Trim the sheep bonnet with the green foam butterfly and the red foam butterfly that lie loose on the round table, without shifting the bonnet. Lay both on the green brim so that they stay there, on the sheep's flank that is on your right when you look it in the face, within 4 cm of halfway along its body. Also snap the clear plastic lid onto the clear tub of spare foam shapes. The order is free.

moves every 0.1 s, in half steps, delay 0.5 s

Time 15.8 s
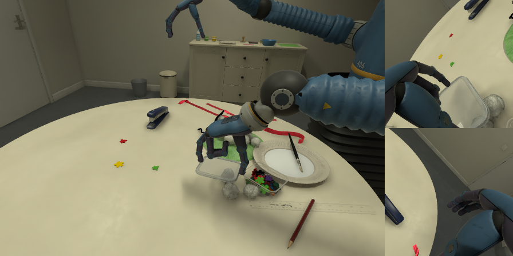C529 R494525492500600500401500517116t515473639i523611642m506611642r489612637e593498585 L522587360496600501591504459063t515512641i514404642m507464568r491465560e656531303

L552512506502520499500
L529524505
L513522502
hold
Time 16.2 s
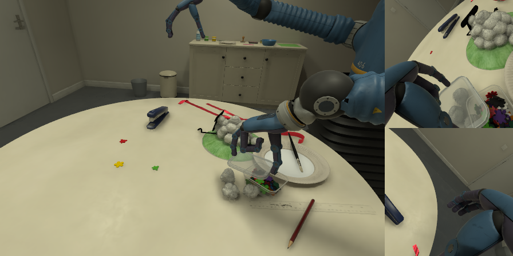C529 R494525493500600500401500517116t515473639i523611642m506611642r489611637e593498585 L543585363496600503577505437063t515512641i514404642m507464568r491465560e673522299

hold
hold
hold
hold
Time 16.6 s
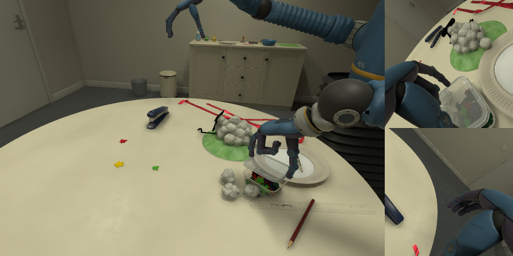C529 R494525492500600500401500517116t515473639i523611642m506611642r489612637e593498585 L552590364496600504569506428063t515512641i514404642m507464568r491465560e681517299

R503496501
L499498504
hold
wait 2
L502500499501504497500
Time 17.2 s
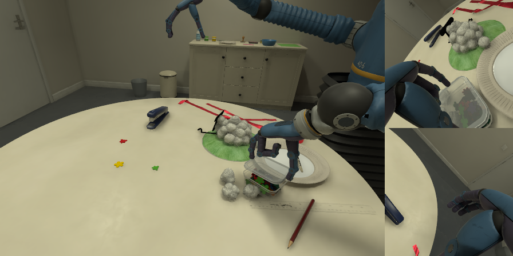C529 R494525492500600500401500517116t515473639i523611642m506611642r489611637e593498585 L552590364496600504569506428063t515512641i514404642m507464568r491465560e681517299

L499508498500508494500
L499510498500508494500
L499508498501506496500
R503496503 L500506500
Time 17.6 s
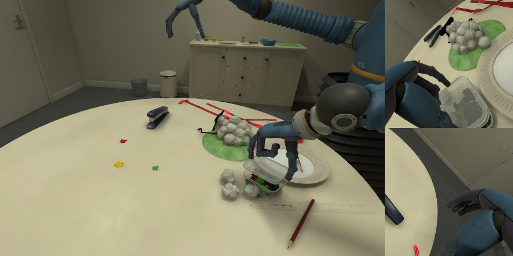C529 R494525492500600500401500517116t515473639i523611642m506611642r489611637e593498585 L552590364496600504569506428063t515512641i514404642m507464568r491465560e680517299

L501506502
R503496503 L503502501
hold
hold
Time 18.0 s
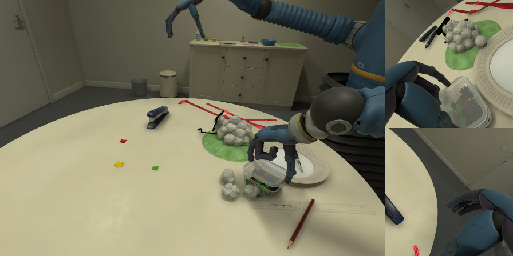C529 R494525492500600500401500517116t515473639i523611642m506611642r489611637e593498585 L552592363500600505566504425063t515512641i514404642m507464568r491465560e678519299

hold
hold
hold
hold
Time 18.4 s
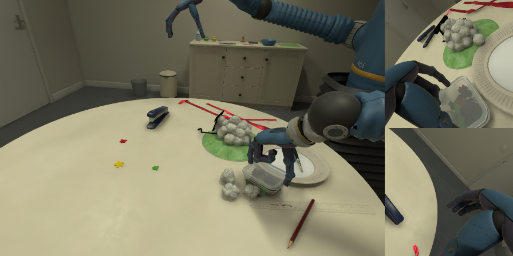C529 R494525492500600500401500517116t515473639i523611642m506611642r489611637e593498585 L552594363501600505565503424063t515512641i514404642m507464568r491465560e677519299

hold
L502498499
L502500499
L503502501
L503502501
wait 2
L504496501
L504496499
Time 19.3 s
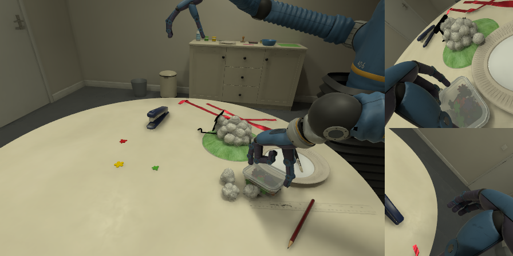C529 R494525492500600500401500517116t515473639i523611642m506611642r489611637e593498585 L552595363501600505565503424063t515512641i514404642m507464568r491465560e677519299

L504496499501498502500
L504498499503498503500
hold
hold
